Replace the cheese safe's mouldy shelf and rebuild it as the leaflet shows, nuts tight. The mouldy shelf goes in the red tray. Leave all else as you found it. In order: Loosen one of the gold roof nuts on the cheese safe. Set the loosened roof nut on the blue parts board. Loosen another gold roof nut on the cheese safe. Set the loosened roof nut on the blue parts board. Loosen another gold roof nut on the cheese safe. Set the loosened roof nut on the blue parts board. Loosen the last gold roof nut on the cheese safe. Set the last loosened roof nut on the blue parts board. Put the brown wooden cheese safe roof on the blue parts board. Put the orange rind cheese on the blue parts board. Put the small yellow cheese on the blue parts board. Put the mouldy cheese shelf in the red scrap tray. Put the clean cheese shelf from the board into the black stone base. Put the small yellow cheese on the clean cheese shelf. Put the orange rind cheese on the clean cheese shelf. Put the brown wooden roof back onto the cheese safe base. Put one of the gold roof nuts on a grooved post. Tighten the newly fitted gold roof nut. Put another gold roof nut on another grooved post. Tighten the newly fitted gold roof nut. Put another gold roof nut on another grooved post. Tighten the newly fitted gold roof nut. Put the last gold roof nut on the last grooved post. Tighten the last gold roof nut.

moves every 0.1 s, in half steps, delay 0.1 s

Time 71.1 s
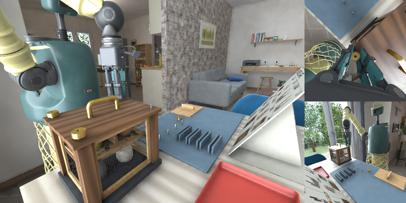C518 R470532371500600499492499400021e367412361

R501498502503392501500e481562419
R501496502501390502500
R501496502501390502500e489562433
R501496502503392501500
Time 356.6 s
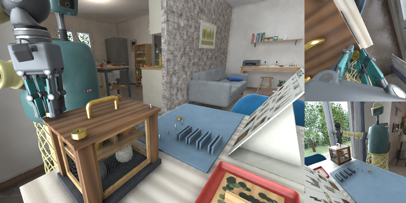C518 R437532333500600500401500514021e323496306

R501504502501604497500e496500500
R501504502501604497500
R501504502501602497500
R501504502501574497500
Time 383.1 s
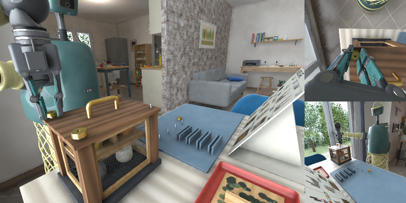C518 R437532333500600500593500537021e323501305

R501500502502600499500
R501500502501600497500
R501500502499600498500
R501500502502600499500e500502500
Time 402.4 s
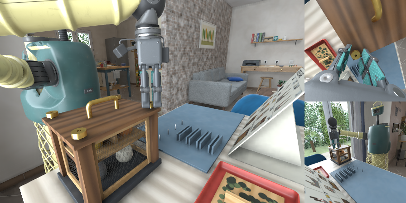C518 R498531344500600500493500600033e385491311

R500500500500502500479
hold
R501498502500510500500
R500498500500538500500e502504499
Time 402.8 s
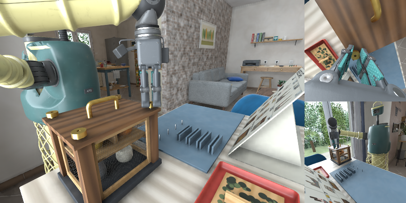C518 R498532344500600500496500600021e385490311

R500498500500566500500
R500498500502586499500
R501498502501596497500e497488502
R501498502500600500500
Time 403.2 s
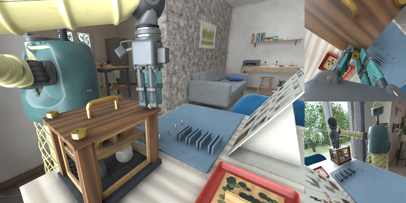C518 R498532344500600500554500584021e384489311

R502498499500600500500e499490503
R500498500499600498500
R500498500501600497500e497488502
R500498500501600497500
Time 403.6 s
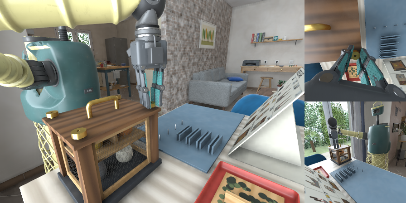C518 R498532344500600500597500524021e384486312

R501498502502600499500e497488502
R503498501500598500500
R501498502500600500500e498486504
R501498502499600498500
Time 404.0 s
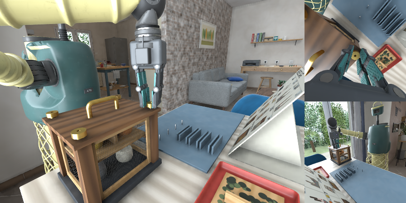C518 R498532344500600500587500450021e383483313

R500498500499598498500e498486504
R500498500501600497500
R501498502501602497500e498486504
R501498502499604498500
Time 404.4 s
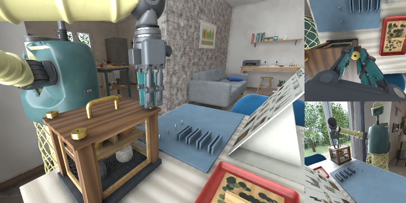C518 R498532344500600500528500404021e383480313

R503498501500604500500e499482505
R501498502501604497500
R500498500501604497500e496482505
R500498500500604500500
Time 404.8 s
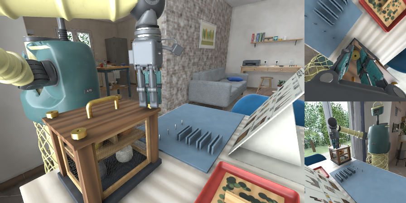C518 R498532344500600500452500412021e382475315

R501498502500604500500e500482507
R501498502501604497500
R501500502501606497500e497482506
R501500502502604499500
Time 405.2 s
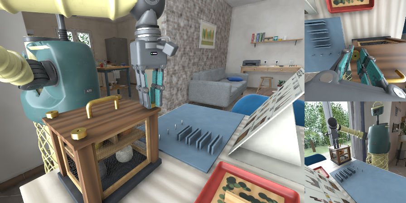C518 R498532344500600500404500473021e382471316

R501500502502604499500e498480508
R501500502501604497500e498480508
R500500500501604497500e498478508
R500500500499606498500e499476510
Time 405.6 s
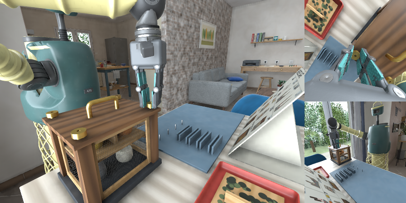C518 R498532344500600500413500550021e382466318

R501500502500594500500
R501500502499556498500
R501500502499518498500
hold
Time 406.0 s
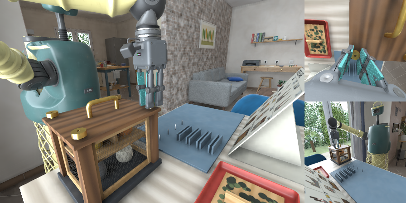C518 R498532344500600500444500583021e381462320

hold
R500500500500498500512
R500500500500492500500
R501498502500474500500e499514494
R501498502500454500500
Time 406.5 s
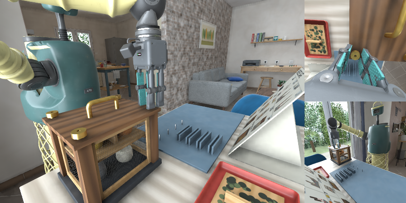C518 R498532344500600500442500581033e382462320

R500500500500428500500e499520489
R500500500500406500500
R500500500498396501500e500526488
R501498502498396501500
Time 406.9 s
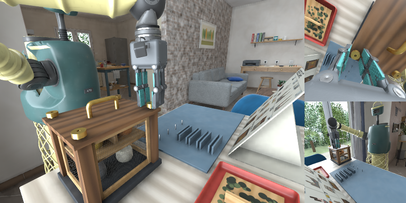C518 R498532344500600500405500532033e382468318

R500500500498396501500e501526490
R501500502500396500500
R500500500501396502500e504524491
R500498500499396503500
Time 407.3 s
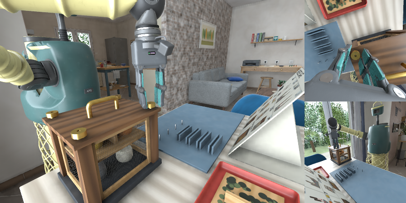C518 R498532344500600500411500455033e382473316

R501500502498396501500e503520494
R499500503498396501500
R498500501498396501500e502524492
R500500500500396500500
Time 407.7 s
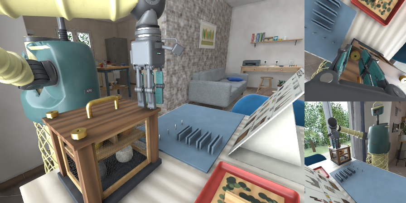C518 R498532344500600500470500405033e382477314

R500502500500396500500e503520494
R501500502498398501500
R501498502498400501500e505516497
R501498502498400501500
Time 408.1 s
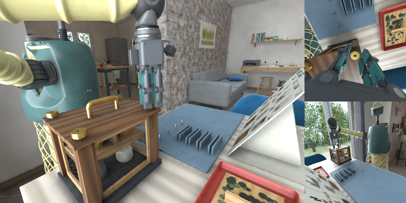C518 R498532344500600500537500407033e383480313

R500500500498400501500e504520495
R499500503498402501500
R501500502499402503500e502516496
R501498502498400501500
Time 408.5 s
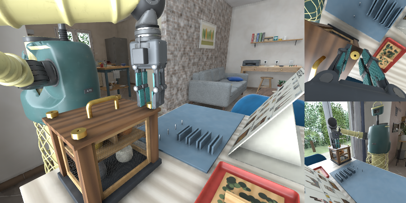C518 R498532344500600500594500467033e384484312

R500500500500400500500e502516496
R498498501500400500500
R500500500498400501500e502516496
R501500502498400501500
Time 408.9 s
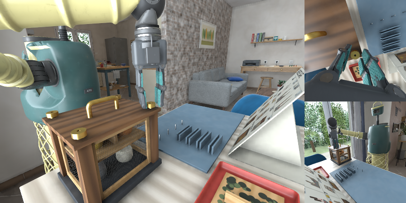C518 R498532344500600500595500532033e384486312

R501500502499400503500e503514498
R498498501498412501500
R500500500500452500500
R501500502500486500500
